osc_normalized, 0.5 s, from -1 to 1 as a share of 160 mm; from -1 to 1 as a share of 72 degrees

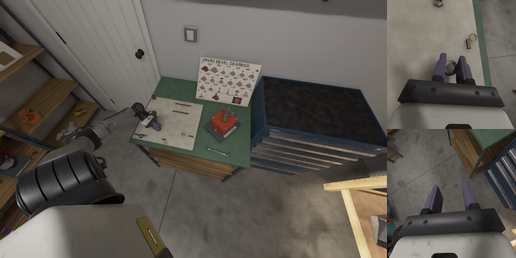R 448 -392 1153, -19 71 -68, 97 26 0, 44. L 310 536 875, 27 -69 -67, -93 -36 0, 24. Base. Head 49 61. Camera 203 49 1636, 32 37 -87, 75 -66 0

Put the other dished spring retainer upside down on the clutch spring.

[0.000, 0.000, 0.000, 0.000, 0.000, 0.000, 0.07, 0.000, 0.005, 0.673, 0.000, 0.000, 0.000, 0.66, 0.000, 0.000, 0.000, 0.000, 0.000]
